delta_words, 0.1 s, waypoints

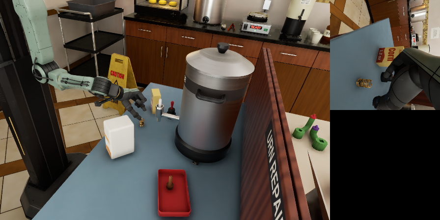R -72 643 912, 64 76 -14, 23 -2 97, 38, tips 20 14 149, 20 90 150, 8 52 90, -13 48 80. Camera 726, 4 56 83, 100 -7 0

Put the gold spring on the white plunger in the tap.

R left 1 down 3 tipaway 0 close 7t500503499i500496500m500500500r500500500
